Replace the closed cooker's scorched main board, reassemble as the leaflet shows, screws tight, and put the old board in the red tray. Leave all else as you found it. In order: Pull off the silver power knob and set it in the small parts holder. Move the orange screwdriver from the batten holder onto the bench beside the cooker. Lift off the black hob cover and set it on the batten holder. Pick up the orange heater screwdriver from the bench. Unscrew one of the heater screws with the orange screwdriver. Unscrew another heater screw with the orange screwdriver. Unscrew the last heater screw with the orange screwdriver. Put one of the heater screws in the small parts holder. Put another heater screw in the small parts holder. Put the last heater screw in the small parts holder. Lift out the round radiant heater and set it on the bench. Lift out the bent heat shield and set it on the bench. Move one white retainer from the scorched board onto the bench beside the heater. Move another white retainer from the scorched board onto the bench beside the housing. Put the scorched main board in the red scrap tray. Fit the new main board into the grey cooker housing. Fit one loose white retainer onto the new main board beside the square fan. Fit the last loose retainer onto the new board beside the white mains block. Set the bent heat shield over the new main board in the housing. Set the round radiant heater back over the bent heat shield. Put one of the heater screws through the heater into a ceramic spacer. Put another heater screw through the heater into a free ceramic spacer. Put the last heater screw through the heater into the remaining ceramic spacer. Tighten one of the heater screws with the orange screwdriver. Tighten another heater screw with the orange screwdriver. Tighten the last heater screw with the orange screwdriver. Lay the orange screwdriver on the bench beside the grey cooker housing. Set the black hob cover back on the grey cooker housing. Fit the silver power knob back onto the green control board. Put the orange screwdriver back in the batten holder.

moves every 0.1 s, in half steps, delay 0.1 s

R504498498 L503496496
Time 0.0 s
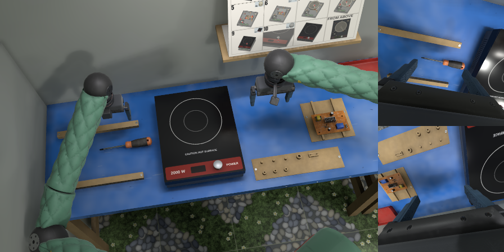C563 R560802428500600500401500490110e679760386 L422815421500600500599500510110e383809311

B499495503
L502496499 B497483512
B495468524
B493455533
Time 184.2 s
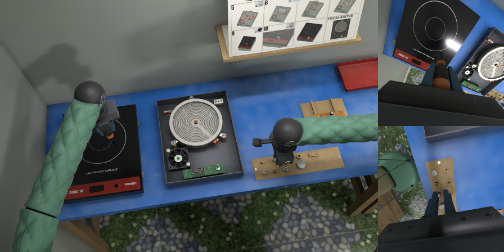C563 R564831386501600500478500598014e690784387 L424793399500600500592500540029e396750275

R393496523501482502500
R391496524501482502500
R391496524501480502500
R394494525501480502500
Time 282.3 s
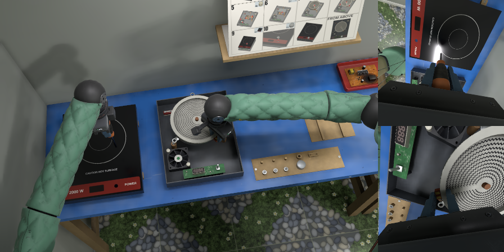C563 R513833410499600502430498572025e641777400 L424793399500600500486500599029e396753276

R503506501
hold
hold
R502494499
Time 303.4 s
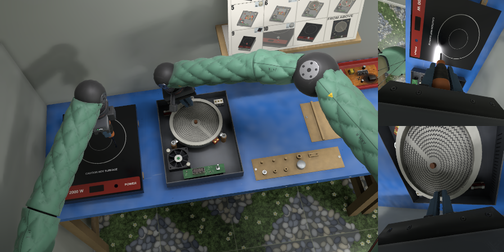C563 R490829444530595505406531486008e580720397 L424793399500600500486500599029e396753276

hold
hold
R501496529e479562490 Le505506513
R495496556e477594485
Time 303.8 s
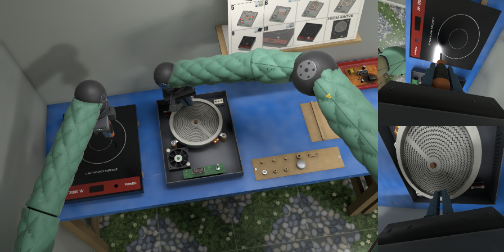C563 R490829444530595505406531486008e578717396 L424793399500600500486500599029e396752276

R497502560e467600479
R499504543e455578473
R502502521e461554475
hold
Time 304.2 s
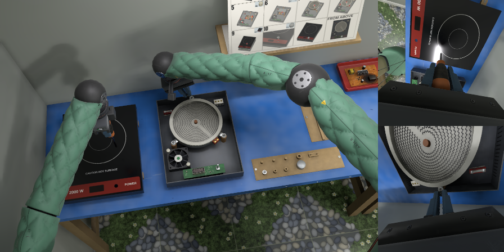C563 R488830456530595504406531486008e576729395 L424793399500600500486500599029e396752276

hold
hold
hold
Re478550484
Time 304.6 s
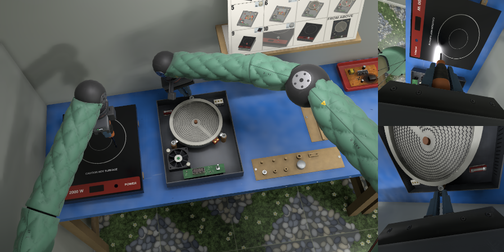C563 R488830456530595504406531486008e576729395 L424793399500600500486500599029e396752276

Re487566487
Re489576488
Re486574485
R503498496e483574480
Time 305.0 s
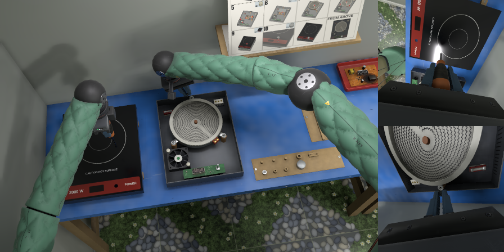C563 R488830456530595504406531486008e579736396 L424793399500600500486500599029e396752276

Re481568476
Re476566474
Re472562472
Re469560469
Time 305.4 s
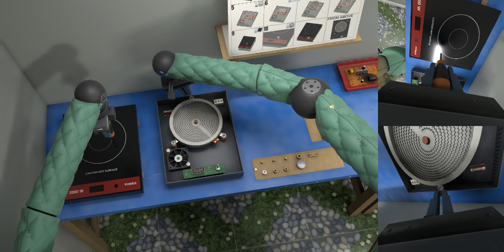C563 R488829456530595504406530486008e583747396 L424793399500600500486500599029e396752276

Re466554468
Re463552467
Re462548465
Re460544464
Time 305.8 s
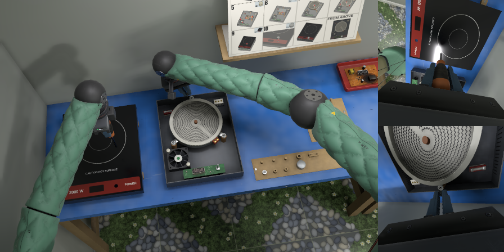C563 R488830456530595504406530486008e584758393 L424793399500600500486500599029e396752276

Re456540462
Re454536463
Re452530464
Re452528462
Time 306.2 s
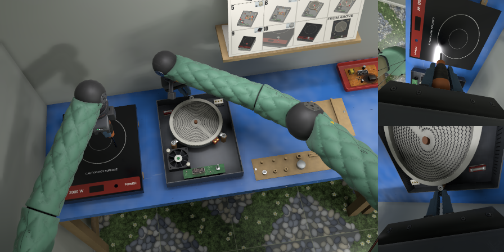C563 R488830456530595504406530486008e582768389 L424793399500600500486500599029e396752276

Re452522462
Re454510467
R504496498502500499500
R504496498
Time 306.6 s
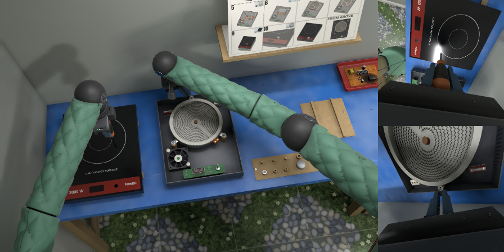C563 R488830456530595504406530486008e579777384 L424793399500600500486500599029e396752276

hold
hold
R504498498500500504500
R505500497498500510500e496492502
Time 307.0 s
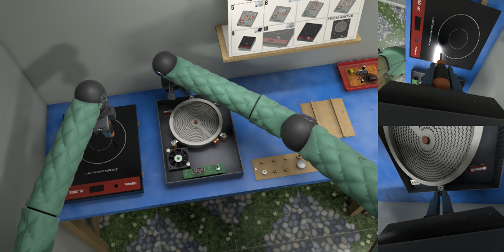C563 R488830456530595505406531486008e579777383 L424793399500600500486500599029e396752276

R508502498498500514500
R509502500498500514500e506494508
R506504499498500514500e505492506
R507502501497500513500
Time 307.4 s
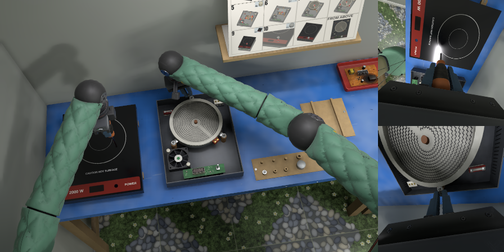C563 R489831456522598504403522486008e585779385 L424793399500600500486500599029e396752276

R506502499497500513500e503494505
R508502498498500514500
R509500500498500514500
R506502499497500513500
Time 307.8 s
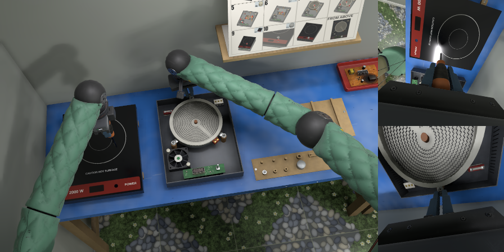C563 R490832456512599502402512486008e592781388 L424793399500600500486500599029e396752276

R506504499497500513500
R505504497497500513500
R506504499499500512500
R506506499498500510500
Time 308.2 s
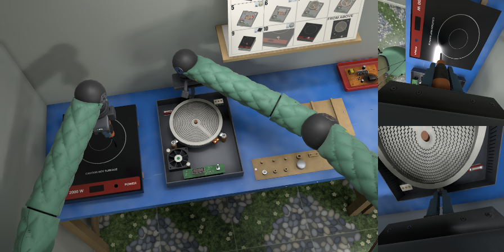C563 R491834457503600501401503485008e596785388 L424793399500600500486500599029e396752276

R505512497
R503510496499500503500
R501504497
hold
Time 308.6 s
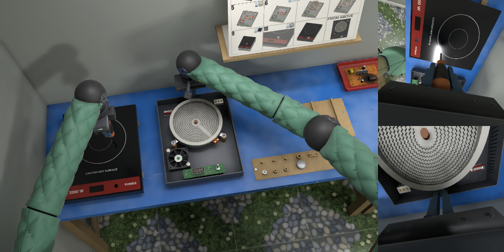C563 R491836457500600500401500486008e599787388 L424793399500600500486500599029e396752276

hold
hold
Re469500487
Re461514475
Re454520467
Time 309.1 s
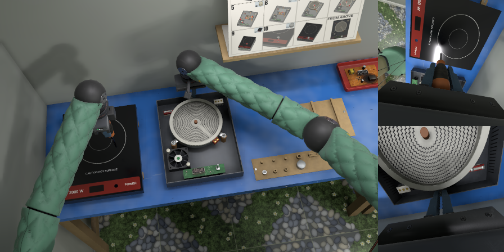C563 R491836457500600500401500485008e598788387 L424793399500600500486500599029e396752276

Re454518467
Re456512471
hold
hold
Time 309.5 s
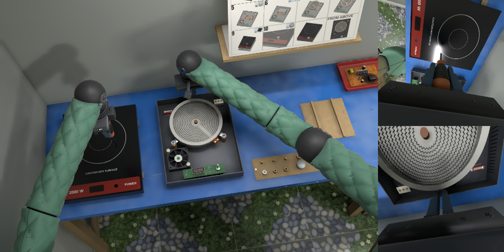C563 R491836457500600500401500486008e593794381 L424793399500600500486500599029e396752276

hold
R504500498
R503504496e485482505
hold
R502498499500500500506
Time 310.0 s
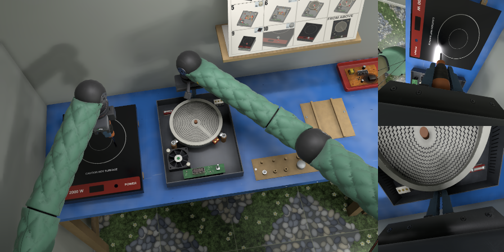C563 R491837457500600500401500486008e593795380 L424793399500600500486500599029e396752276

hold
hold
hold
R502494499
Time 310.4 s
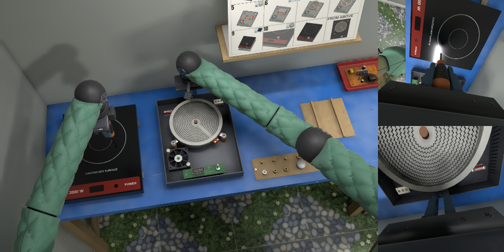C563 R491838457500600500401500485014e593794381 L424793399500600500486500599029e396752276

R501486497503500496500
R500476496503500492500e473462514
R498476496504500485500e466442522
R499480498503500480500e458432523
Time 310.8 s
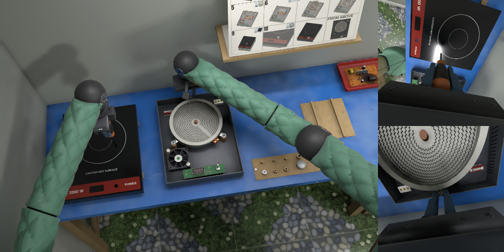C563 R491835457504600501401505486014e593792382 L424793399500600500486500599029e396752276

R496484497503500479500e450430516
R496482496503500479500e444428513
R497482495503500479500e440430506
R500480496503502480500e440436501
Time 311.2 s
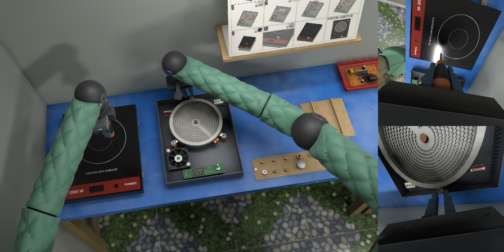C563 R489832456520598504403521486014e588781386 L424793399500600500486500599029e396752276

R510484484504508487500e469458505
R525488469506516495500e508486512
R544494453505526502500e551504521
R556496442508534507500e576512526
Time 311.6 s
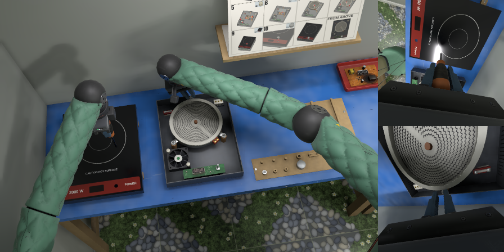C563 R492830452529596505405529494014e588774390 L424793399500600500486500599029e396752276

R561498435507538510500e588512527
R560498432507538510500e584504525
R558498433507538510500e579496523
R559498434505538509500e576488522
